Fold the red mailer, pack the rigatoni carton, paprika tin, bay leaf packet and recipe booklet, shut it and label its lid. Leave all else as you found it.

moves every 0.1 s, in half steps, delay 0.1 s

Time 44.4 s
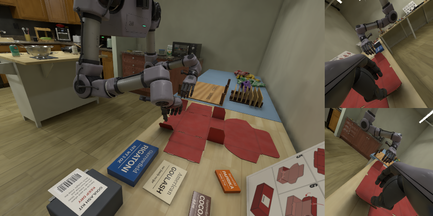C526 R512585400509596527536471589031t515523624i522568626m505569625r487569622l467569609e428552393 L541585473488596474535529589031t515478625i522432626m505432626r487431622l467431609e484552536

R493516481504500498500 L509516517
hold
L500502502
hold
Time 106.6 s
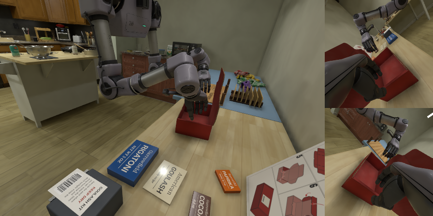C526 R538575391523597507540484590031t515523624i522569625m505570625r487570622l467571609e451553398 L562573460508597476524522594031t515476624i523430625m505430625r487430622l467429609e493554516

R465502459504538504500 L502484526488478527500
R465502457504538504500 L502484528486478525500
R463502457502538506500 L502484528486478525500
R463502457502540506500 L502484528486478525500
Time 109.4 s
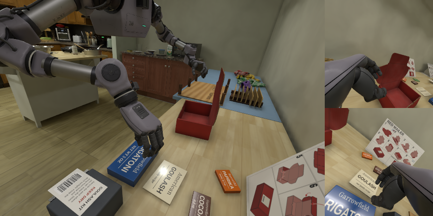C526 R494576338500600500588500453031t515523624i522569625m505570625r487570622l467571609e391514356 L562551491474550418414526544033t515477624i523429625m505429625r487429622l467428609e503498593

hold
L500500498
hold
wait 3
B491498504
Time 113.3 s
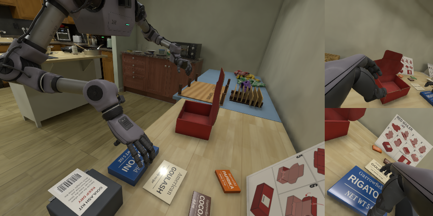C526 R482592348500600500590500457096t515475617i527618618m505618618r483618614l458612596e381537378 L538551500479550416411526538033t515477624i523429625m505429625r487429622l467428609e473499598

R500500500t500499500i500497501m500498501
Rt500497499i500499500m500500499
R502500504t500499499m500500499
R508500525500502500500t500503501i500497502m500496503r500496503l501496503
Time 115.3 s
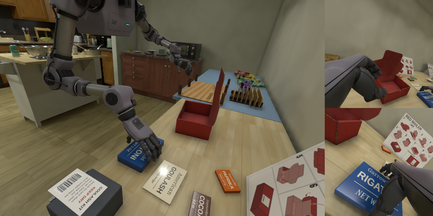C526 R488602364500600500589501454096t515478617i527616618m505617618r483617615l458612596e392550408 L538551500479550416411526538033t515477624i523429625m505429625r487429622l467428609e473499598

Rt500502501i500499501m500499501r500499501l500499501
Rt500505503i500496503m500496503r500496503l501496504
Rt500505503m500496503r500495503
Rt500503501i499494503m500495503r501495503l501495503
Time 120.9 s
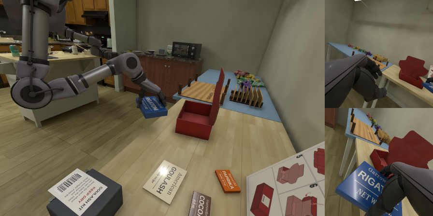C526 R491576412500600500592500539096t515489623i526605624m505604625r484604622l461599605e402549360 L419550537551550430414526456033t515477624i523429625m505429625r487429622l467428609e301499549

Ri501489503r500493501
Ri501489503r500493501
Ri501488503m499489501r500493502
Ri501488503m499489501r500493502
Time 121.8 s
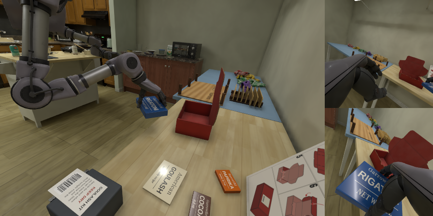C526 R492576412500600500592500539096t515489623i526605624m505604625r484604622l461599605e402549360 L418551536551550430414526456033t515477624i523429625m505429625r487429622l467428609e301499549

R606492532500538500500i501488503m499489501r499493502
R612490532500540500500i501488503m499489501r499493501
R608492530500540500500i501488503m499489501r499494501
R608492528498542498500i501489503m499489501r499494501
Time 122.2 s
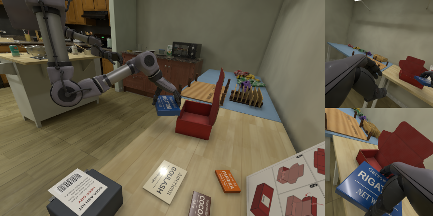C526 R512575417499600501599501514096t515488623i526605624m505604625r484604622l461599605e418553376 L419551537551550430414526456033t515477624i523429625m505429625r487429622l467428609e301499549

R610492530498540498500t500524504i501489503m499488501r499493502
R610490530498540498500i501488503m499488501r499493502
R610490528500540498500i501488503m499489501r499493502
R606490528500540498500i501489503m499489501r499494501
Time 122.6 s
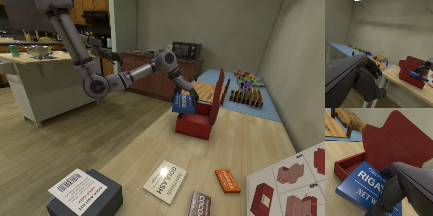C526 R537573424499600501598501482096t515488623i526605624m505604625r484604623l461599605e441549397 L419551536551550430414526456033t515477624i523429625m505429625r487429622l467428609e301499549

R575492522500528498500i501489503m499489501r499494501
R533496510498512498500i501489503m499489501r499494501
R504502500i501489503m499489501r499494501
Ri501489503m499489501r499494501
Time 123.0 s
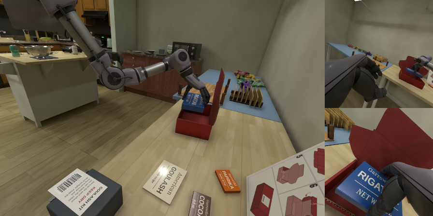C526 R547573427500600500595500470096t515488623i526606624m505604625r484604622l461599605e450544404 L419551537551550430414526456033t515477624i523429625m505429625r487429622l467428609e301499549

R502500500i501489503m499489501r499493501
R512524497i501488503m499489501r499493502
R525556492i501489503m499489501r499493502
R523578492i501489503m499489501r499493502
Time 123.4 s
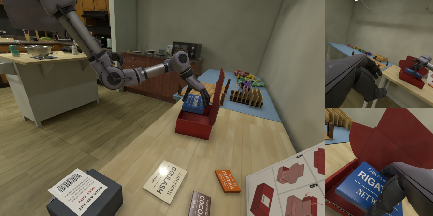C526 R548576426500600500595500470096t515488623i526606624m505604625r484604622l461599605e450544404 L419551537551550430414526456033t515477624i523429625m505429625r487429622l467428609e301499549

R512582497i501489503m499489501r499494501
R502584500i501489503m499489501r499494501
R500582502i501489503m499488501r499494501
R500564500i501489503m499488501r499494501
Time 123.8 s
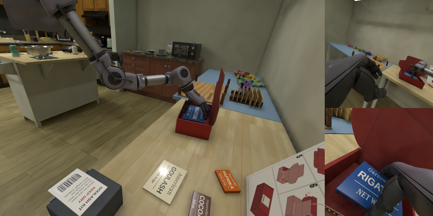C526 R551593425500600500595500470096t515488623i526606624m505604625r484604622l461599605e451543404 L419551537551550430414526456033t515477624i523429625m505429625r487429622l467428609e301499549

R500542500i501489503m499489501r499493501
R500522500i501489503m499489501r499493501
Rt500524504i501489503m499489501r499493502
Ri501489503m499488501r499493502
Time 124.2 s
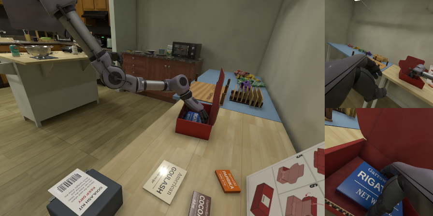C526 R550601425500600500595500470096t515488623i526606624m505604626r484604622l461599605e451543405 L419551536551550430414526456033t515477624i523429625m505429625r487429622l467428609e301499549

Ri501489503m499489501r499493502
R500500500t500520504i501491503m499490502r499495501
Rt500508502i501496501m500496501r500498500
Rt500500501i500499500m500500499r500501500
Rt500500501i500500499m500501499r500501500l500501499
Rt500502501i500501500m500501500
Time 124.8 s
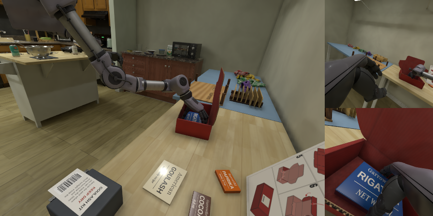C526 R550601425500600500595500470096t515484622i526607623m505605625r484605622l461599605e451543405 L419551536551550430414526456033t515477624i523429625m505429625r487429622l467428609e301499549

Rt500502500i500501499m500501500r500501499l500502499
Rt500499500i500502499m500502499r500502498l499503498
Rt500495498i501507496m500505497r499506496l499507496
Rt500495497l499507496
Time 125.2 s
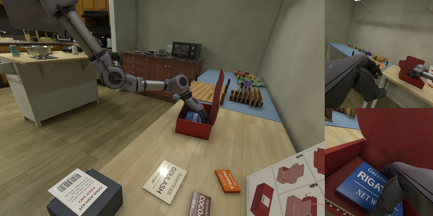C526 R551601425500600500595500470096t515483621i526610621m505608624r484608620l460603602e451543405 L419551536551550430414526456033t515477624i523429625m505429625r487429622l467428609e301499549

Rt500498499i500504498m500503499
Rt500500499i500500501r500501500
Ri500498501r500500501l500499500
R500498500i500497501l500499501
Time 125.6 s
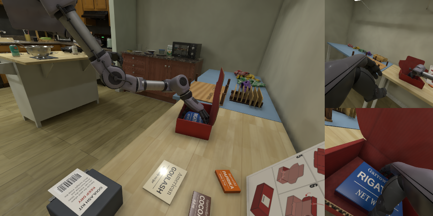C526 R551601425500600500595500470096t515482620i527614620m505611623r483612618l459608599e451543405 L419551536551550430414526456033t515477624i523429625m505429625r487429622l467428609e301499549

R500482500i500498501
R500460500t500500501i500498502
R498430500i500499501
R496406500
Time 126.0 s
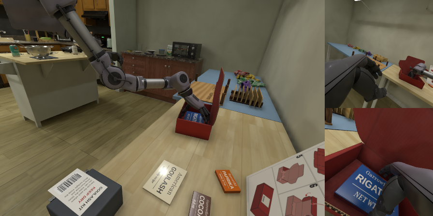C526 R550596425500600500595500470096t515482620i527611622m505611623r483612619l459607600e450543404 L419551536551550430414526456033t515477624i523429625m505429625r487429622l467428609e301499549

R482394495
R467402488t500500499
R459430459500496502500
R462466423500492502500
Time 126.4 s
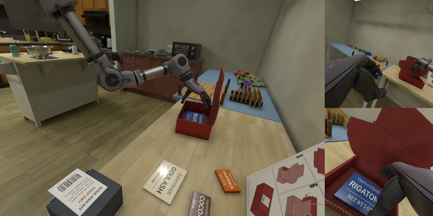C526 R546575424501600500595499470096t515483621i527611622m505611623r483612619l459607600e448545402 L419550537551550430414526456033t515477624i523429625m505429625r487429622l467428609e301499549

R468488395500490502500
R470498386500490502500
R472500386500490500500
R472500384500488500500
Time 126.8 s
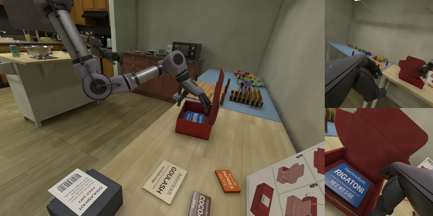C526 R539573403500600500597500476096t515483620i527611622m505611623r483612619l459607600e444547380 L419550537551550430414526456033t515477624i523429625m505429625r487429622l467428609e301499549

R476500386500488500500
R480500388500490500500
R492500391500490500500
R506502394500488502500
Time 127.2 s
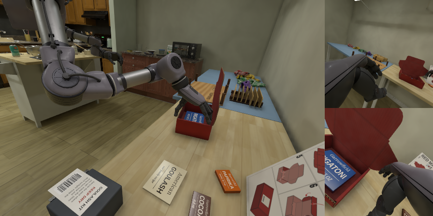C526 R535573379501600500599499484096t515483620i527611622m505611623r483612619l459607600e440535344 L419550537551550430414526456033t515477624i523429625m505429625r487429622l467428609e301499549

R526504398502488502500
R542504399502490500500
R555506400500490500500
R563506400500490500500
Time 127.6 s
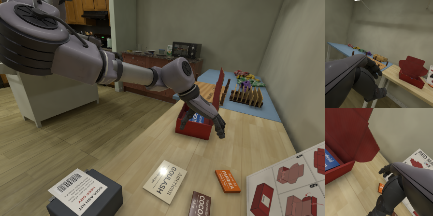C526 R542574355500600500600500493096t515483620i527611622m505611623r483612619l459607600e446505321 L419551536551550430414526456033t515477624i523429625m505429625r487429622l467428609e301499549

R565506405500490498500
R565506403500490498500
R565508401498490500500
R565508405498490500500
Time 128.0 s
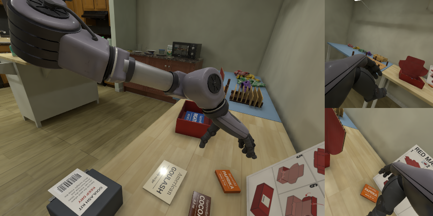C526 R556575335500600501600500501096t515483620i527611622m505611623r483612619l459607600e452507326 L419551536551550430414526456033t515477624i523429625m505429625r487429622l467428609e301499549

R545506437
R518504475500496500500
R500504498498498500500
hold
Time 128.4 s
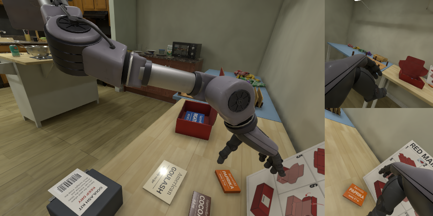C526 R561576327500600501600500504096t515483620i527611622m505611623r483612619l459607600e458510332 L419551536551550430414526456033t515477624i523429625m505429625r487429622l467428609e301499549

hold
hold
hold
Rl500501499
Rt500500501i500498501m500489501r501495501
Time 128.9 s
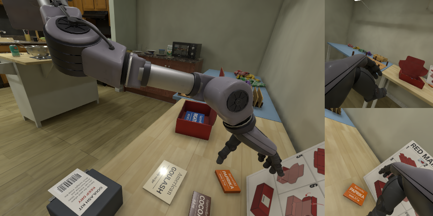C526 R561576327500600500600500504096t515483620i527611622m505611623r483612619l459607600e457510332 L419551536551550430414526456033t515477624i523429625m505429625r487429622l467428609e301499549

Rt500502502i500496502m500461493r503469501l503485506
Rt500504503i499495503m500442472r505437479l510454502
Rt500505502m500452457r504439453l513436476
Rm500475462r502467449l509454456
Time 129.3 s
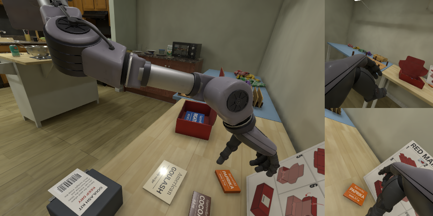C526 R561576327500600500600500504078t515486622i526606624m505552595r489547597l470555600e457510332 L419551536551550430414526456033t515477624i523429625m505429625r487429622l467428609e301499549

Rl503481463
Rm500497492r500500491
Rr500500498l500499494
R502514502t500506502i500497501m500500499l500501496
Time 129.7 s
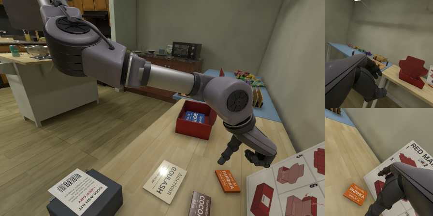C526 R561576327500600500600500504071t515488623i526603625m505543574r489540567l473537563e457510332 L419551536551550430414526456033t515477624i523429625m505429625r487429622l467428609e301499549

R503546510t500508502i500494501l500501497
R503576520t500507501i499491500
R500584524500498500500i499492500
R503572518t500503499i500498499
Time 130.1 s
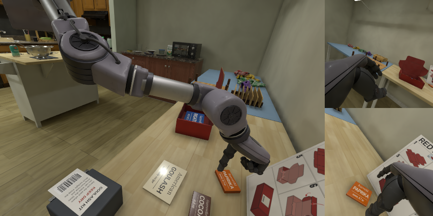C526 R562586330500600501600500504058t515496625i525594626m505544574r489540566l473537560e459516338 L419551536551550430414526456033t515477624i523429625m505429625r487429622l467428609e301499549

R503544510t500504500i500498500
R502520506t500501500i500499500
Rt500511501i499488500m500500498r500500498l500500498
Rt500502500i500499500m500499500r500500499l500500499
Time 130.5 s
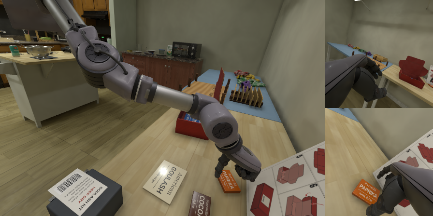C526 R562594332500600500600500505053t515499625i525591626m505544574r489540566l473537560e462521347 L419551536551550430414526456033t515477624i523429625m505429625r487429622l467428609e301499549

Rm500500501
Rm500500501r500500501l500500501
R500508502
R499524508
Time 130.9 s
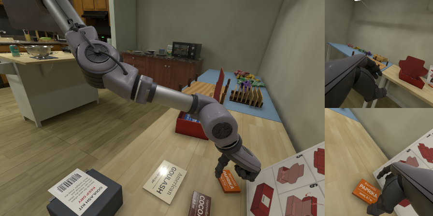C526 R562595332500600500600500505051t515502625i524591626m505543574r489540566l473537559e462521347 L419551536551550430414526456033t515477624i523429625m505429625r487429622l467428609e301499549

R499536514
R499534512
R502526504
R502522498
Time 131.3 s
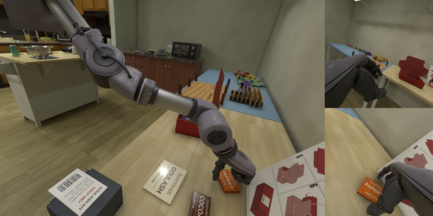C526 R562601334500600500600500505051t515501625i524591626m505543574r489540566l473538559e466523353 L419551536551550430414526456033t515477624i523429625m505429625r487429622l467428609e301499549

R500520498t500502500i500498500
R498514502t500504500i500497500
R500510502t499500500i500501500
R500508500t500502498i500498497
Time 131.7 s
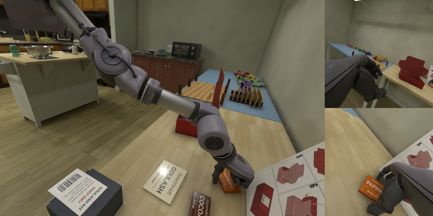C526 R562604334500600500600500505048t515504625i524589626m505543574r489540566l473538559e468522356 L419551536551550430414526456033t515477624i523429625m505429625r487429622l467428609e301499549

R498510500t500505495i500496495
R496512500t500507500i500495500m500500499r500500499
R498512502t500512500i500491500m500500497r500500497l500500498
Rt500515499i499489498
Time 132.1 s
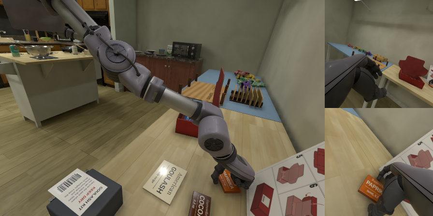C526 R563604334500600500600500505045t515503622i524583623m505543574r489540565l473538559e471520358 L419551536551550430414526456033t515477624i523429625m505429625r487429622l467428609e301499549

R492514501m500500497r500500497l500500497
Rm500500497r500500497
Ri500499500m500500497r500500497l500500498
Rm500500497r500500497l500500498
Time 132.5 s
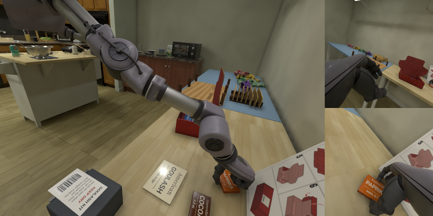C526 R562605333498600500600502505033t516511621i523576621m505544569r489540561l473538556e472519360 L419551536551550430414526456033t515477624i523429625m505429625r487429622l467428609e301499549

Rm500500497r500501497l500500498
Rt500506499m500500497r500501497l500501498
Rt500505499i500497499m500500497l500501498
Ri500496499m500500497r500501498l500501498
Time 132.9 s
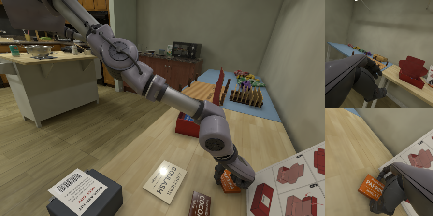C526 R562605333498600500600502505032t516514622i523577621m505544566r488541557l473538554e473519360 L419551536551550430414526456033t515477624i523429625m505429625r487429622l467428609e301499549

Rm500501498l500501498
Rr500502499
Rm500501499l500501499
R498508504l500501499
R498498504
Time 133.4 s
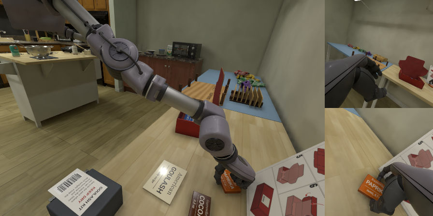C526 R562605333498600500600502505032t516514622i523577621m505545563r488543556l472540551e473519360 L419551536551550430414526456033t515477624i523429625m505429625r487429622l467428609e301499549

R498474502
R498434500t501502499
R500402500
R496396506
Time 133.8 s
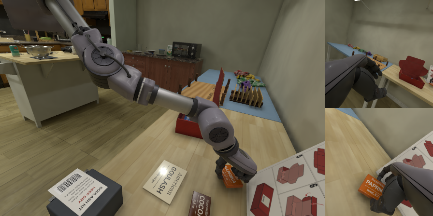C526 R562594334500600500600500505032t516515621i523578621m505545563r488543556l472540550e461522346 L419551536551550430414526456033t515477624i523429625m505429625r487429622l467428609e301499549

R487402517
R473426534502504500500
R458446553502506500500
R443472570502508500500
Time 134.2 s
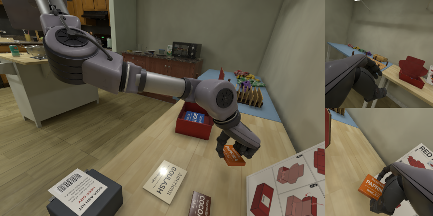C526 R558578338500600499600500503032t516515621i523578621m505545563r488543556l472540550e455515333 L419550536551550430414526456033t515477624i523429625m505429625r487429622l467428609e301499549

R434488583502508500500
R429496591502510500500
R429498591502510500500
R435498592502510502500
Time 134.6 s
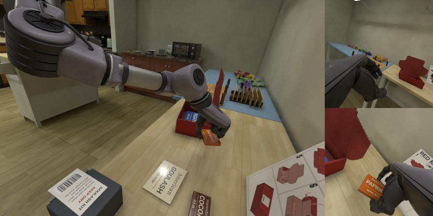C526 R543576358501600500600499496032t516515621i523578621m505545563r488543556l472540550e445510324 L419550537551550430414526456033t515477624i523429625m505429625r487429622l467428609e301499549

R447500594500510502500
R467500598500512500500
R486500605500512500500
R506498607500510500500
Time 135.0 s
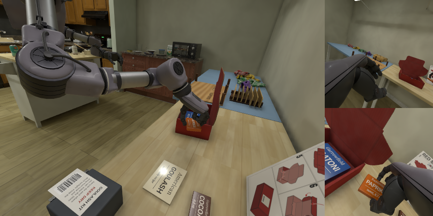C526 R535576375501600500599499489032t516515621i523578621m505545563r488543556l472540550e440524332 L419551536551550430414526456033t515477624i523429625m505429625r487429622l467428609e301499549

R520498610500510502500
R528500612500510500500
R532502615500510500500
R532502613500510500500
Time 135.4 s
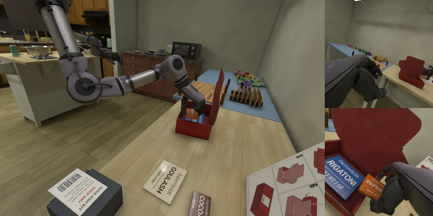C526 R539575397500600500598500482032t516515621i523578621m505545563r488543556l472540550e441544363 L419551536551550430414526456033t515477624i523429625m505429625r487429622l467428609e301499549

R532500615500510500500
R532498615500510500500
R530498612500512500500
R532500611500512500500
